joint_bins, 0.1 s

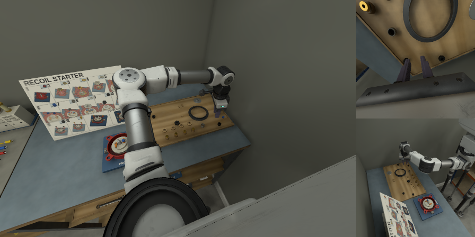R joints -7 103 97 100 77 76 -163, 615 -370 70, -3 -9 -100, 95 -31 0, 26. Torso joints 644. Base. Camera 243 -25 572, 61 -21 -76, -32 -95 0

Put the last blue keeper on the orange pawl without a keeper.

136 126 130 120 129 127 128 60 128 128 128 128
